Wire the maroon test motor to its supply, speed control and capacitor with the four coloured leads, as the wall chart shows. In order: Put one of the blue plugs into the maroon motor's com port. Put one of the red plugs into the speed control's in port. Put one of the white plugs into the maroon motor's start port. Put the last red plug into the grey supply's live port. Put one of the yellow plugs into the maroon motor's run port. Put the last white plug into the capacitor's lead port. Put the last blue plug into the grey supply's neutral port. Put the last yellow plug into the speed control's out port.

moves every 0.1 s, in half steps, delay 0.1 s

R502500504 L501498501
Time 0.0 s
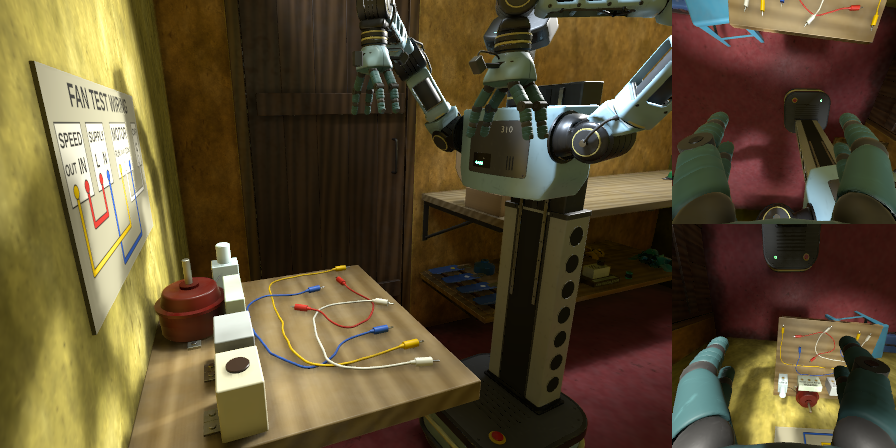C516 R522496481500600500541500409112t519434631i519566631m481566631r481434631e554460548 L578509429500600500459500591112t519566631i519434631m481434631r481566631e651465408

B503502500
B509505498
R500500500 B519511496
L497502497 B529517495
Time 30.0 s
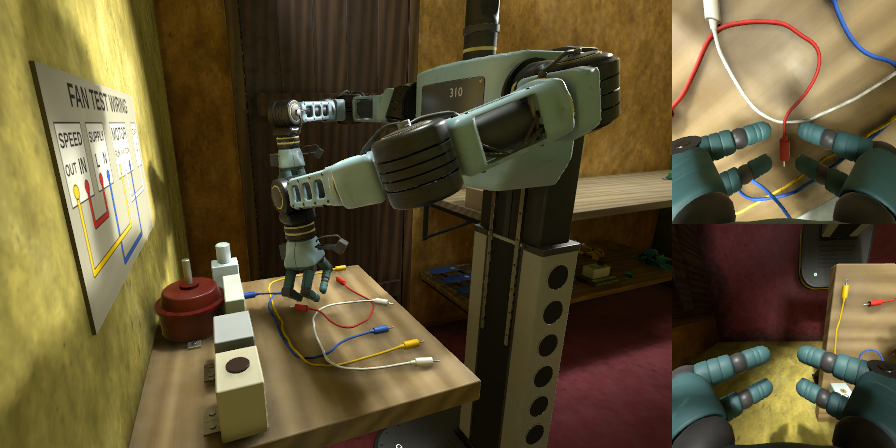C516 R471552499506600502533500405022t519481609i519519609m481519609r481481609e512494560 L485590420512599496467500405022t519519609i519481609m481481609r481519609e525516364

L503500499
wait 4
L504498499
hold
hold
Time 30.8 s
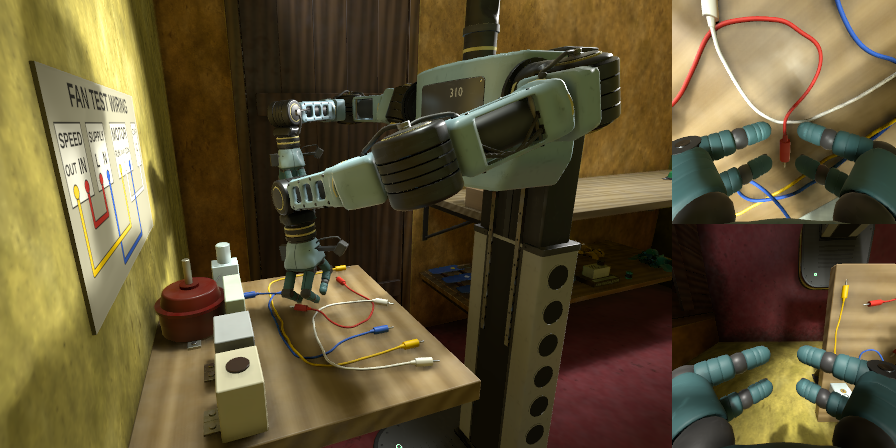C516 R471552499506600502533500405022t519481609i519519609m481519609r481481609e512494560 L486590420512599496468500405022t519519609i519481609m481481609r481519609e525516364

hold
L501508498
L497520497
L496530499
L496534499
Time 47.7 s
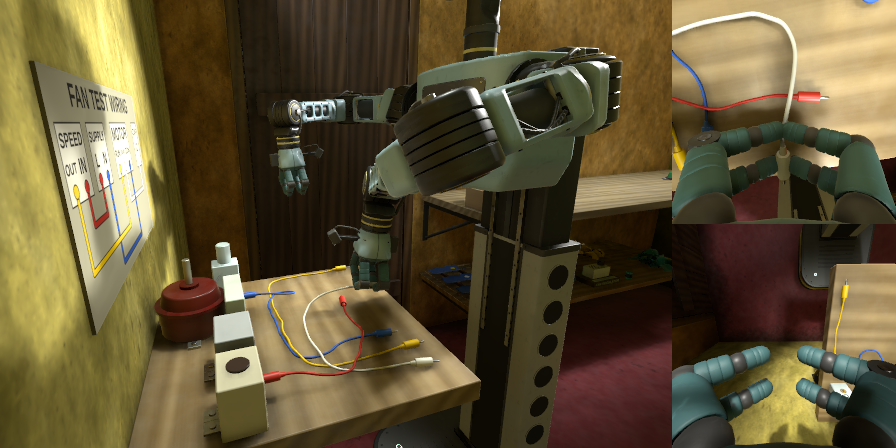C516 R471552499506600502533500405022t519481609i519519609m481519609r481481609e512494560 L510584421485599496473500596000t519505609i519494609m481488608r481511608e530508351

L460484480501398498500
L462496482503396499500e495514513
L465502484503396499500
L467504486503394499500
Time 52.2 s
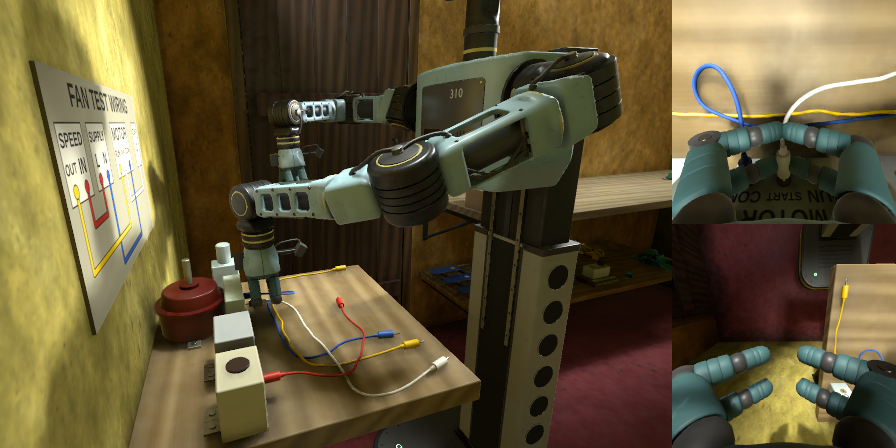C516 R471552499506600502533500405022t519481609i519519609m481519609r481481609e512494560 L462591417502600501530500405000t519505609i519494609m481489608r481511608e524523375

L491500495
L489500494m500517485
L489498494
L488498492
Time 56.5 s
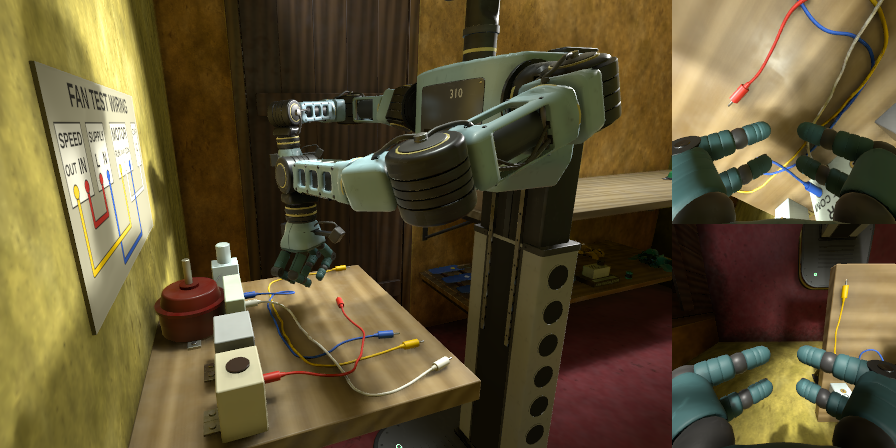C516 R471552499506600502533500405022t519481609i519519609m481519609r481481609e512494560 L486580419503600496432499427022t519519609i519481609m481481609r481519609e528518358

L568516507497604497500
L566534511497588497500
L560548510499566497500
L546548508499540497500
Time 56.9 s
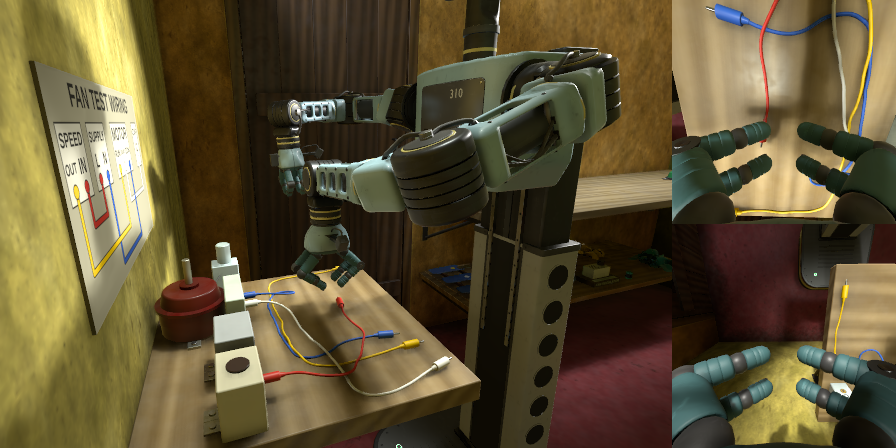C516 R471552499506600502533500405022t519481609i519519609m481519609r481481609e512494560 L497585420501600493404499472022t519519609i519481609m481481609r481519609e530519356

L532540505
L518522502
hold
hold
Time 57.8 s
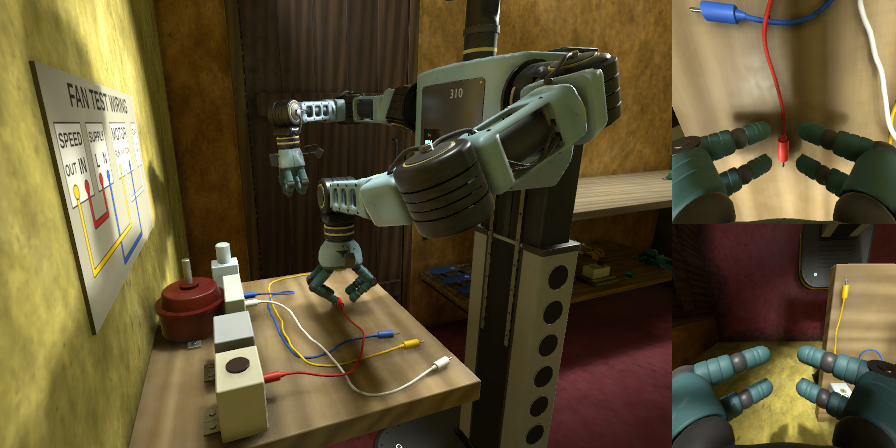C516 R471552499506600502533500405022t519481609i519519609m481519609r481481609e512494560 L500592421501600493402500481022t519519609i519481609m481481609r481519609e531522357

L502532501
L502526501
L503516499
hold
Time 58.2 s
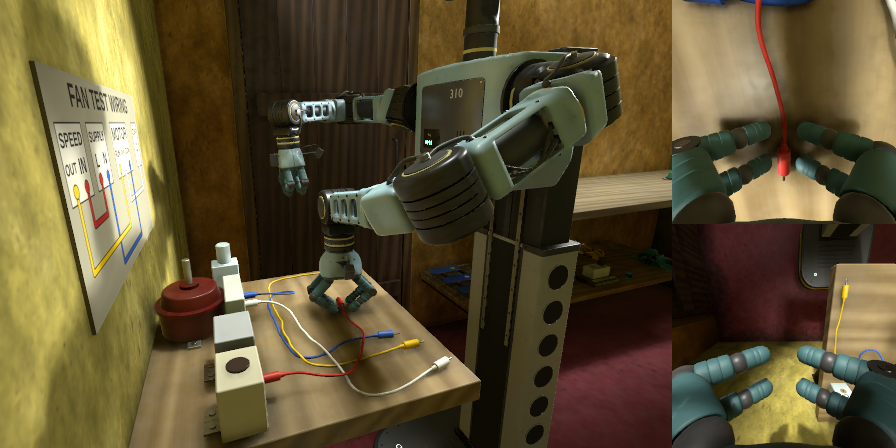C516 R471552499506600502533500405022t519481609i519519609m481519609r481481609e512494560 L500597422501600493402500481022t519519609i519481609m481481608r481519608e531524358

L503506499r500500501
hold
Lm500499502
Lr500500502
Lt500495500i500505500m500504502r500496502
Lm500504501r500496501
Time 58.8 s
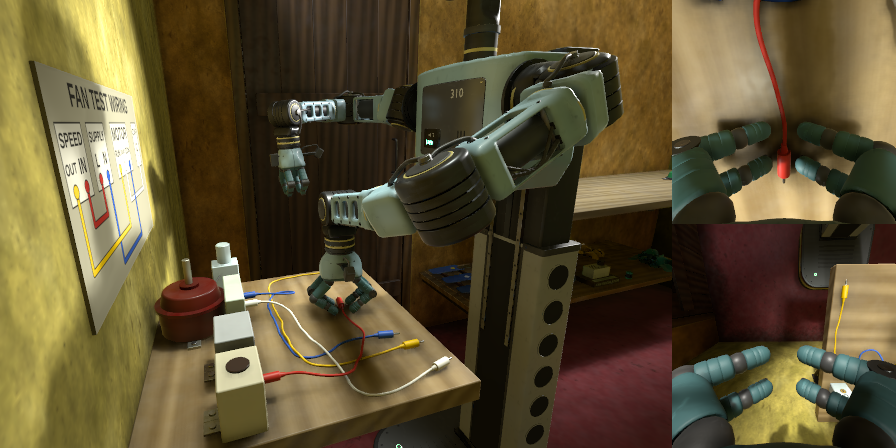C516 R471552499506600502533500405022t519481609i519519609m481519609r481481609e512494560 L500598422501600494402500481022t519519609i519481609m481481608r481519608e531524358

Lt500495500i500505500m500504501r500496501
Lt500495500i500505500m500504501r500496501
Lt500495500i500505500m500504501r500496501
Lt500495500i500505500r500496501
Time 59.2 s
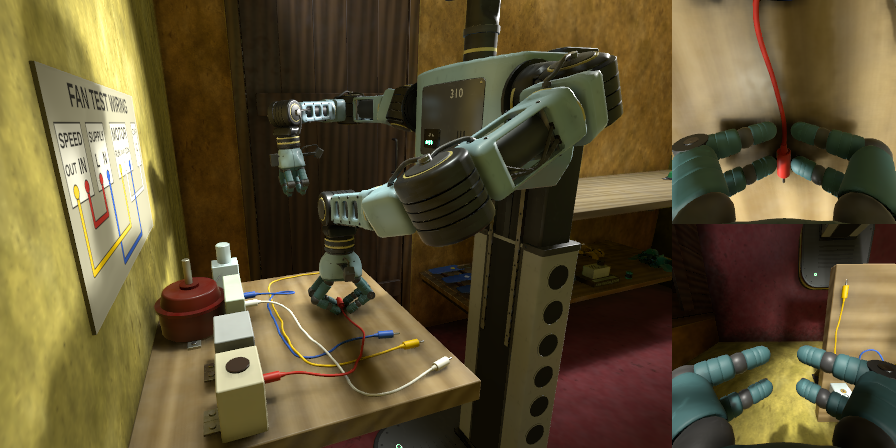C516 R471552499506600502533500405022t519481609i519519609m481519609r481481609e512494560 L500598422501600494402500481010t519513609i519486609m481486608r481514608e531524358

Lt500495500i500505500m500498501r500502501
Lt500495500i500505500m500498501r500502501
Lt500495500i500505500
Lt500495500i500505500
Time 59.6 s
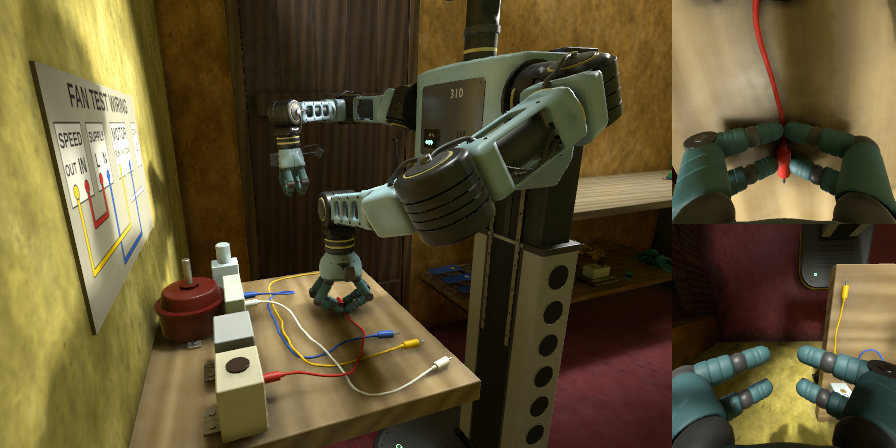C516 R471552499506600502533500405022t519481609i519519609m481519609r481481609e512494560 L500598422501600494402500481000t519506610i519492610m481487607r481513607e531524358

Lt500499499i500504499
Lt500495495i500508493m500506497r500493497
Lt500490491i500515487m500514491r500486491
Lt500487488i500519481m500518486r500482486
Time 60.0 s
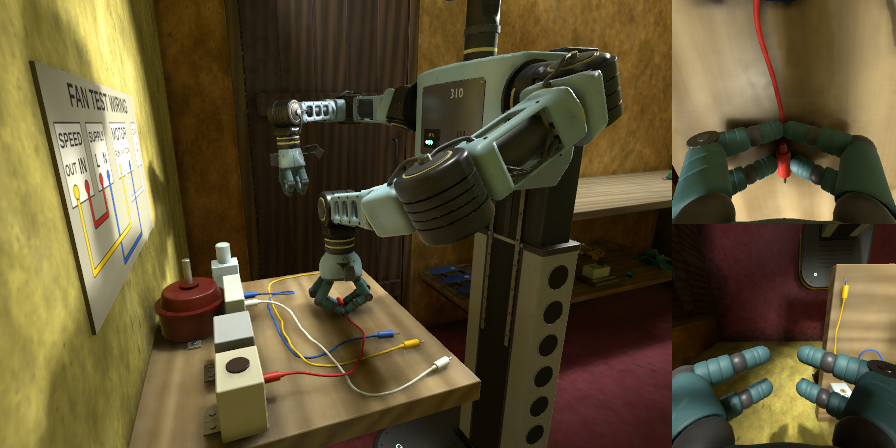C516 R471552499506600502533500405022t519481609i519519609m481519609r481481609e512494560 L500598422501600494402500481000t519506609i519493610m481488607r481512607e531524358

hold
Lm500516487
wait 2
L502490494500498500500
L501476492500494500500
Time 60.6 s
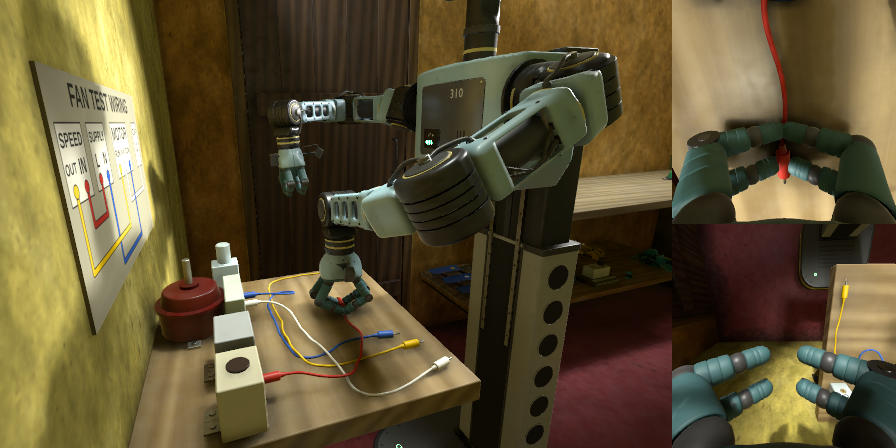C516 R471552499506600502533500405022t519481609i519519609m481519609r481481609e512494560 L500598422501600494402500481000t519505609i519493609m481489607r481511607e531524358

L498456487500488500500r500485487
L496438482500480500500
L494432468500464500500
L491434454500448500500
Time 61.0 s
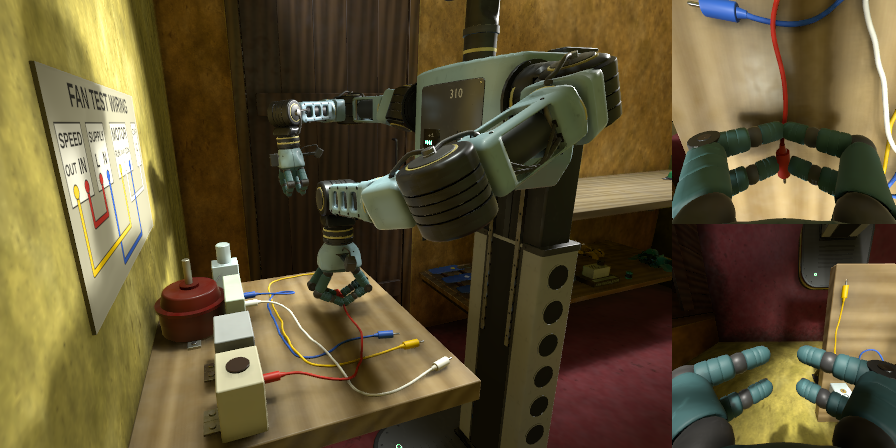C516 R471552499506600502533500405022t519481609i519519609m481519609r481481609e512494560 L500591420501600494404500474000t519505609i519493609m481489607r481511607e531522356

L488454437500428500500
L486476425500414500500e532488452
L484494418500404500500
L482504417502400501500
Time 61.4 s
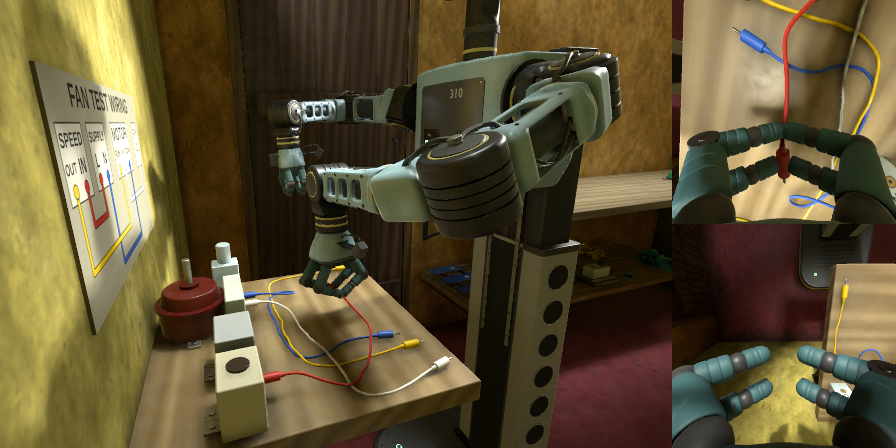C516 R471552499506600502533500405022t519481609i519519609m481519609r481481609e512494560 L497583408504600496428500431000t519505609i519493609m481489607r481511607e537519346

L482508419500400500500
L479510421500400500500
L475510421499400502500
L470512422499402502500
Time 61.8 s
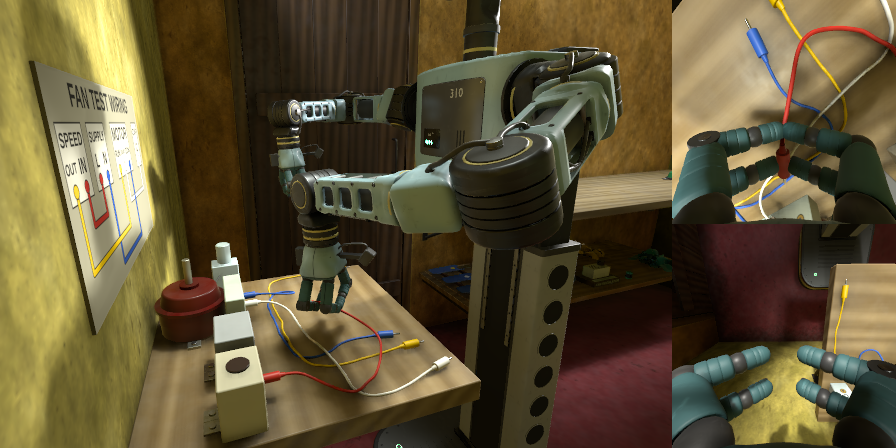C516 R471552499506600502533500405022t519481609i519519609m481519609r481481609e512494560 L493585394506600499478500402000t519505609i519493609m481489607r481511607e543520340

L464518428499414502500
L457522436500432500500
L451526451499454502500
L449526463499472502500
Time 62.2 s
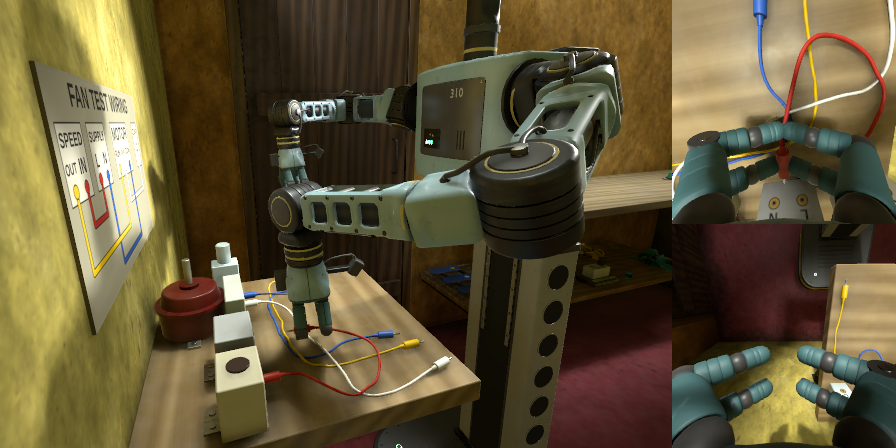C516 R471552499506600502533500405022t519481609i519519609m481519609r481481609e512494560 L486588383506600502522501402000t519505609i519494609m481489607r481511607e545521339

L457524477
L467520484
L482512491
hold
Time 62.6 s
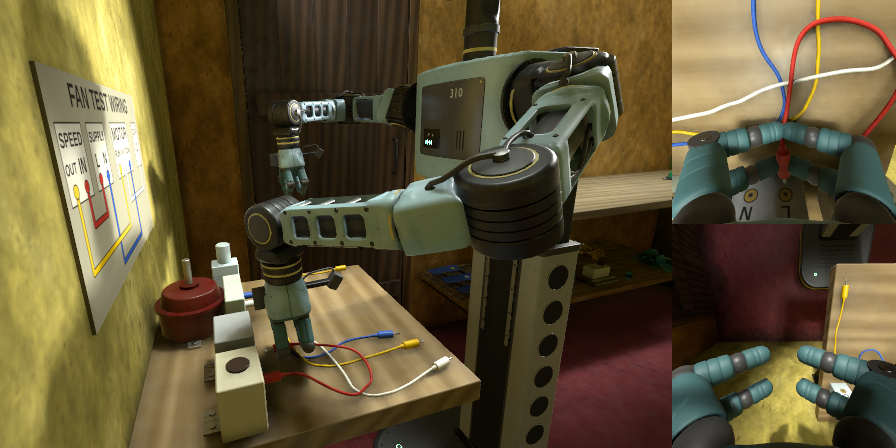C516 R470552499506600502533500405022t519481609i519519609m481519609r481481609e513494560 L479592380505600502528500404000t519505609i519494609m481489607r481511607e543522342

hold
hold
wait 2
L496496499499500502500
L492494497
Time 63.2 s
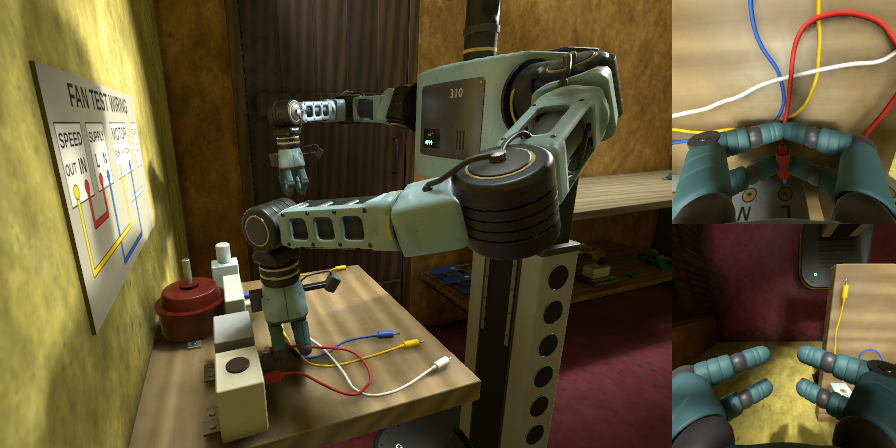C516 R471552499506600502533500405022t519481609i519519609m481519609r481481609e512494560 L479592380505600502527500404000t519505609i519494609m481489607r481511607e542522342

L489494496499500504500
L489494496
L489496496
L489498496i500518483
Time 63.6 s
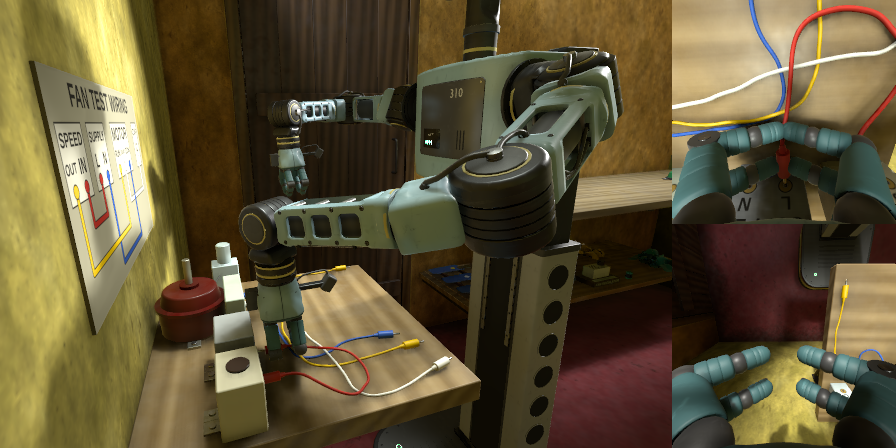C516 R471552499506600502533500405022t519481609i519519609m481519609r481481609e512494560 L477591379503600501527500404000t519505609i519494609m481489607r481511607e541522343

hold
L497498497
hold
hold
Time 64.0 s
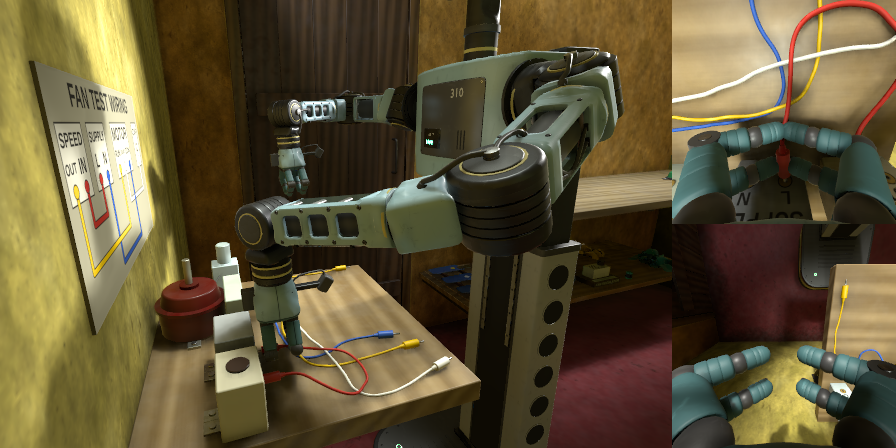C516 R471552499506600502533500405022t519481609i519519609m481519609r481481609e512494560 L476591379503600501527500404000t519505609i519494609m481489607r481511607e541522344

L498500499
L496500499
L492498497
L491498495
L489498494
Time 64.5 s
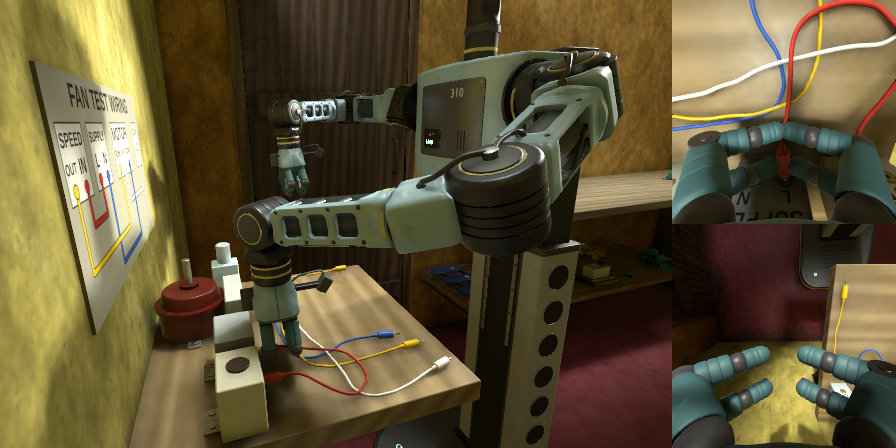C516 R471552499506600502533500405022t519481609i519519609m481519609r481481609e512494560 L475591378503600501527500404000t519505609i519494609m481489607r481511607e540522344

L491500497
L489498496
L489500496
hold
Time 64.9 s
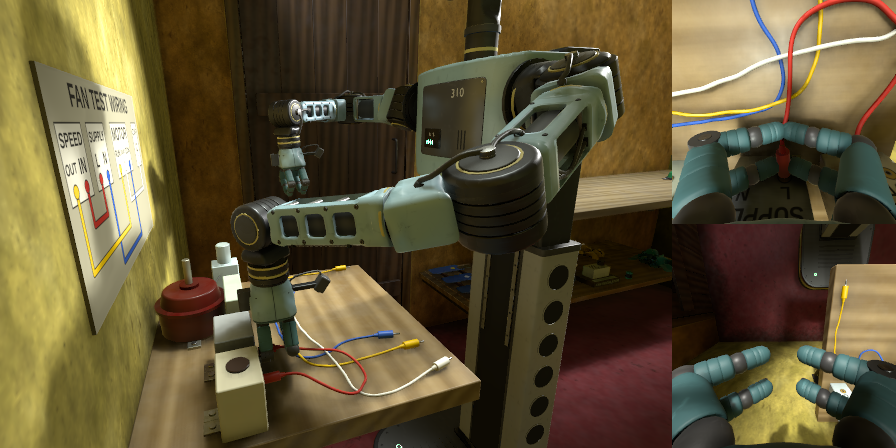C516 R471552499506600502533500405022t519481609i519519609m481519609r481481609e512494560 L474591378503600501527500404000t519505609i519494609m481489607r481511607e540522345

hold
hold
L494498498t500489490i500516485m500514489r500486489
L499498497t500498495i500506492m500507495r500493495
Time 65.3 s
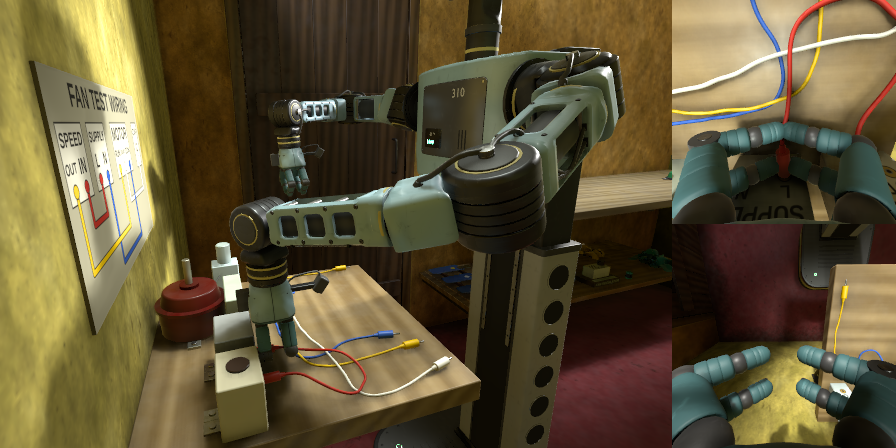C516 R471552499506600502533500405022t519481609i519519609m481519609r481481609e512494559 L474591378503600501527500404000t519505609i519494609m481489607r481511607e540522345

L501498498t500508499i500494499m500498501r500503501
L502500501t500511500i500489500m500494502r500506502
L504500501t500511502i500488502m500494502r500506502
Lt500506501i500492502m500495502r500505502
